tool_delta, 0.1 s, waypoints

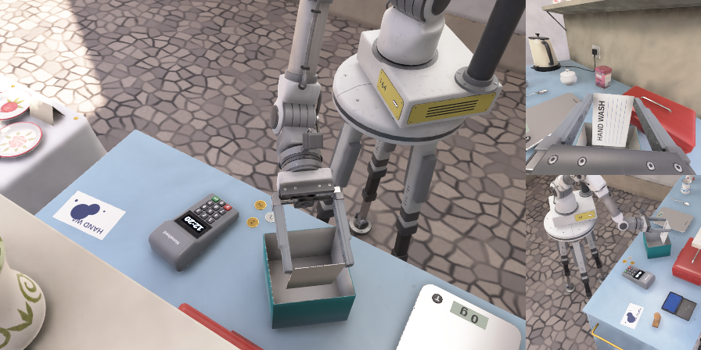R 79 558 313, 12 24 -96, -99 0 -12, 76. Camera 1593, 0 76 65, 100 0 0

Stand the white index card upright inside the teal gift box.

R439499525500500500498
